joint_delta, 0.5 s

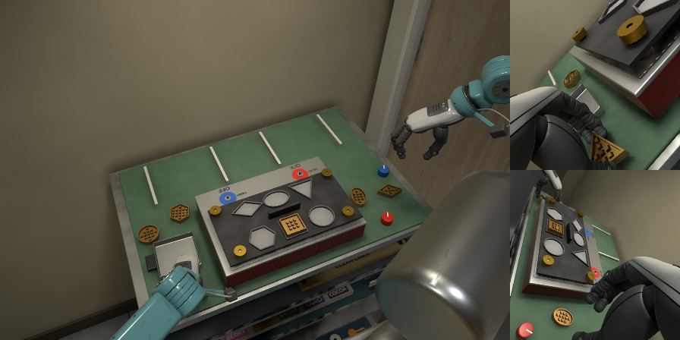R joints 132 67 -93 113 113 -69 -6, 479 -233 1045, 1 0 -100, 58 81 1, 36, tips 15 21 124, 23 73 125, 6 73 125. L joints 125 82 -120 136 54 -58 58, 461 301 858, 0 0 -100, -99 13 0, 31, tips 15 -22 124, 24 -65 126, 6 -71 125. Torso joints 188. Base. Camera 14 309 1683, 64 -23 -73, -37 -93 -3

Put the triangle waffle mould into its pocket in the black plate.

R500500500500500500500501t500500500i500500500m500500500 L503488506494509496503485t501489498i499507498m501504499 B500500500
